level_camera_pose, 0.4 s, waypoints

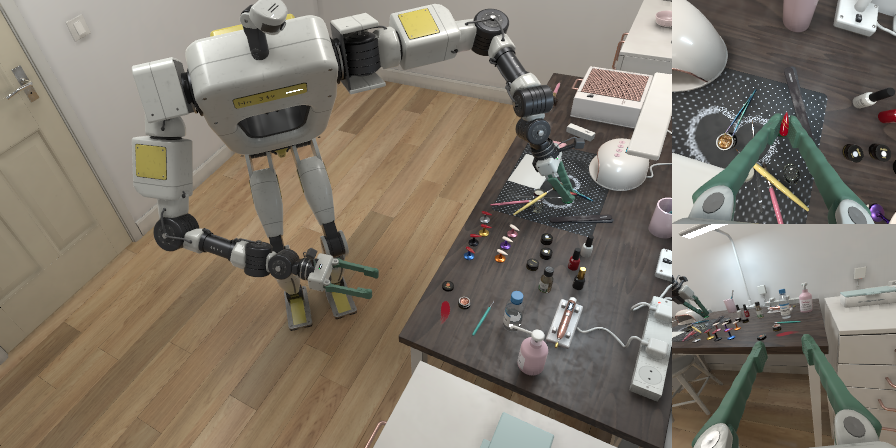R -44 1107 900, 95 8 -30, -30 0 -95, 56. L 567 1113 1181, 48 85 -23, -44 0 -90, 6. Camera 1927, -9 69 71, 99 12 0
R489777475595508470470500405056 L642778545548585477456500410006

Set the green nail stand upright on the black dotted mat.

L642780545547585477456500410000
